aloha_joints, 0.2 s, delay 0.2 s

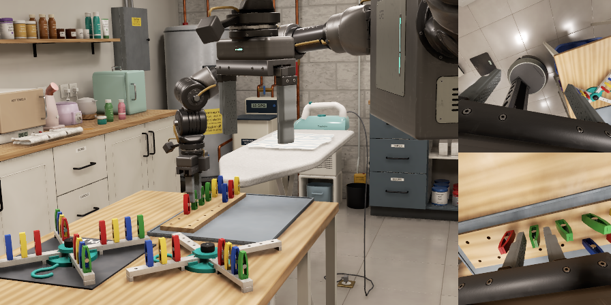R joints 86 49 -120 67 -58 9 -48, 542 -518 57, 0 0 -100, -36 -93 0, 31. L joints 137 48 -120 136 -73 25 -150, 383 311 355, 0 0 -100, 60 -80 0, 110. Torso joints 838. Base. Camera 400 1124 469, 2 -98 -17, -100 -2 -3
[2.386, 0.835, -2.099, 2.371, -1.269, 0.442, -2.610, 1.00, 1.495, 0.862, -2.091, 1.171, -1.012, 0.165, -0.836, 0.28, 0.838, 0.000, 0.000, 0.000]

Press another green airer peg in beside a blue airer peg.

[2.385, 0.834, -2.099, 2.371, -1.269, 0.442, -2.610, 1.00, 1.482, 0.858, -2.090, 1.162, -1.001, 0.164, -0.838, 0.00, 0.838, 0.000, 0.000, 0.000]
